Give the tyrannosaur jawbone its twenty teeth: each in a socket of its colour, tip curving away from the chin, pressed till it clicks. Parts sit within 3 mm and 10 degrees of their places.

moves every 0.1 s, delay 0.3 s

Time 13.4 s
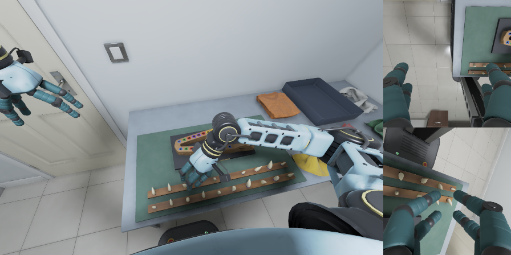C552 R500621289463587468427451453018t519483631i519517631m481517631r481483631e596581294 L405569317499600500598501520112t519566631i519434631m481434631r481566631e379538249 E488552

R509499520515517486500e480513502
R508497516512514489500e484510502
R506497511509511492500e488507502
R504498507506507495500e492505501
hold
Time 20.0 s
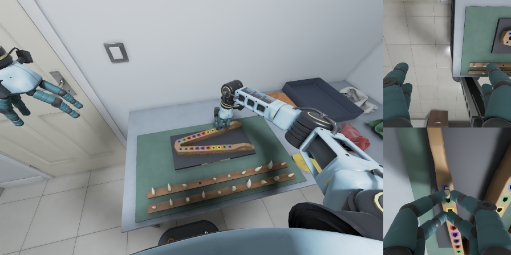C552 R537647370493600498520500402004t519491631i519510631m481505630r481494630e580578306 L405569316499600500598501520112t519566631i519434631m481434631r481566631e379538248 E488552

R499500499499499500500
R499500500499497500500
R499501500
R500502500
R500505499
R500507498
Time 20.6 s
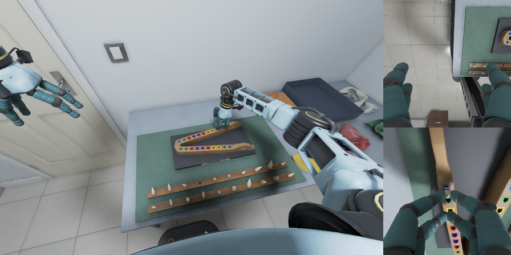C552 R537647370493600497523499403004t519491631i519510631m481505630r481494630e579578306 L405569316499600500598501520112t519566631i519434631m481434631r481566631e379538248 E488552

R500506498
hold
hold
hold
R501503499t500512494i500477488m500483491r500517491
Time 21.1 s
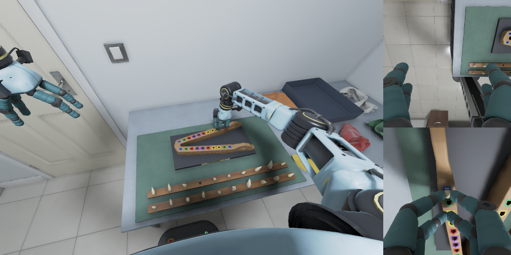C552 R537650370493600497523499403004t519491631i519510631m481505630r481494630e577578306 L405569316499600500598501520112t519566631i519434631m481434631r481566631e379538248 E488552

R501507499t500519490i500468480m500474483r500526483
R501511499t500521488i500465476m500471480r500529480
R500512499t500522488
R501514499i500466477
R501517499499500500500
hold
